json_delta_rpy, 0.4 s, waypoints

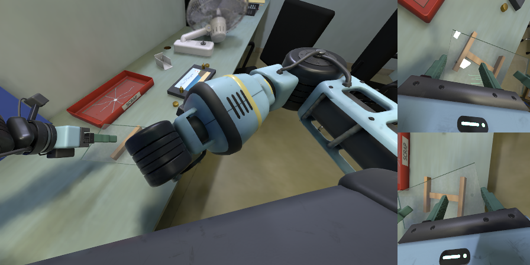R 433 23 845, 56 2 -83, -31 -93 -23, 77. L 497 231 847, 44 -35 -83, -29 -93 24, 76. Base. Camera 218 -15 1186, 58 -12 -81, -21 -98 0

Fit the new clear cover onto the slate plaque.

{"right": {"position": {"x": 2.1, "y": 5.6, "z": 1.3}, "rotation": {"roll": 1.6, "pitch": -0.5, "yaw": 0.6}, "grip": 0.68}, "left": {"position": {"x": -2.5, "y": -9.1, "z": 0.5}, "rotation": {"roll": -1.5, "pitch": 0.4, "yaw": -1.0}, "grip": 0.68}, "base": {"forward": 23.8, "left": -30.6, "turn_left": 2.5}}
